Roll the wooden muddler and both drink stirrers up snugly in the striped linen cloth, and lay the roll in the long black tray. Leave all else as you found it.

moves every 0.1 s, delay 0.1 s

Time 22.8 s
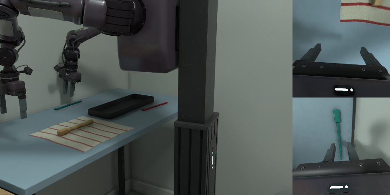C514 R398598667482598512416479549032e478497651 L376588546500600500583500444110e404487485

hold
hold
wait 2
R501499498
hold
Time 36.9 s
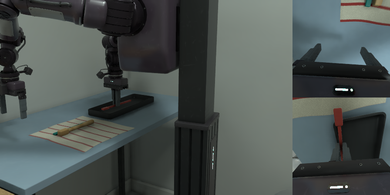C514 R462600620500600500421500561007e510500666 L376588546500600500583500444110e404487485

R462499466
R461499466500499500500e450503477
R461499467500498500500e453500474
R461499467
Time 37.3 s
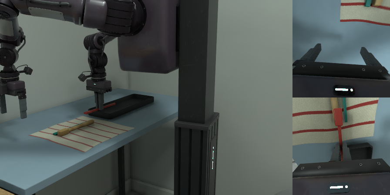C514 R445600605500600501420500560007e487502657 L376588546500600500583500444110e404486485

R462499467500498501500
R462499467
R462501467500498500500
R464505469500498500500
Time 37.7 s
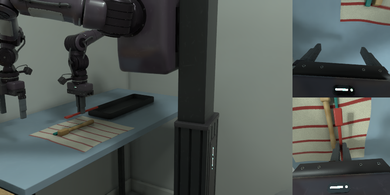C514 R427600590500600501418500558007e469504643 L376588546500600500583500444110e404487485

R476516479
R490526490e490512482
R498526498
R501519501500500501510
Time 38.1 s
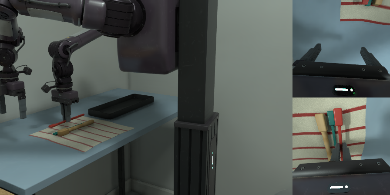C514 R416607579501600501417500556007e460508630 L376588546500600500583500444110e404487485

R501509501500500501507
R501502500
hold
hold
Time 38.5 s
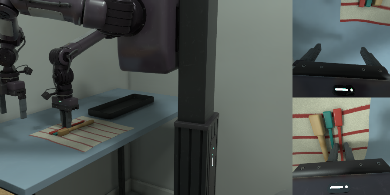C514 R416612580500600501417500556017e460510629 L376588546500600500583500444110e404486485

hold
hold
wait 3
R502499501
R502500502
